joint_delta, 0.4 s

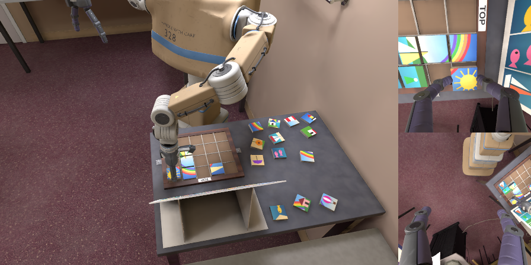R joints 154 16 -122 91 -84 59 61, 352 -210 434, 0 0 -100, 0 100 0, 126, tips 0 -74 146, 0 74 147. L joints 90 14 -115 71 -66 5 14, 454 201 42, 3 3 -100, 71 70 4, 45, tips 0 31 146, 0 -31 146. Torso joints 533. Base. Camera 817 585 860, -53 -38 -75, -57 82 -1

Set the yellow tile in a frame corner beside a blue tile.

L500506501508500496502486t500488497i500518495 B500500500
